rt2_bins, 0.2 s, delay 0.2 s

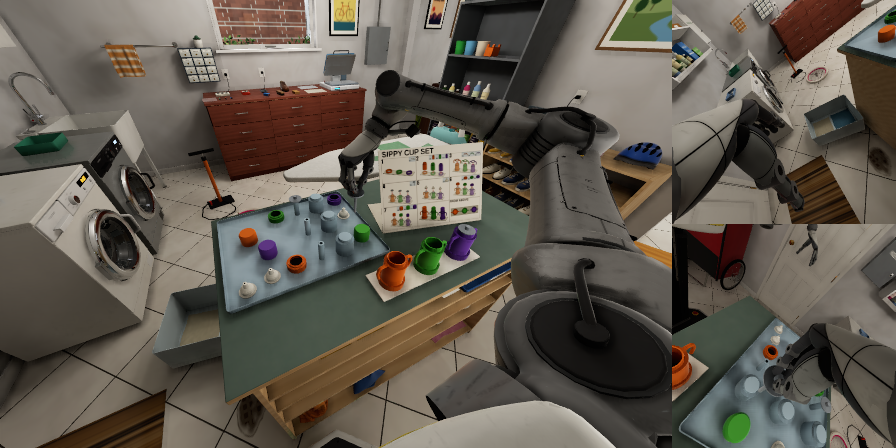R 600 -342 243, 1 -1 -100, -4 100 -1, 4, tips 16 38 134, 26 58 136, 7 58 135, -11 47 60. L 425 524 251, 0 0 -100, -100 0 0, 104, tips 9 10 133, 25 -112 135, 6 -113 135, -11 -113 131. Base. Head -27 40. Camera 130 -38 577, 68 -35 -65, -45 -89 0

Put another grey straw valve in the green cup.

0 99 102 127 128 128 128 255 128 128 128 128 128 128 128 128 128 128 128 128 128 128 128 128 128 128 0 128 128 128 128 128 128 128 128 128 128 128 128 128 128 128 128 128
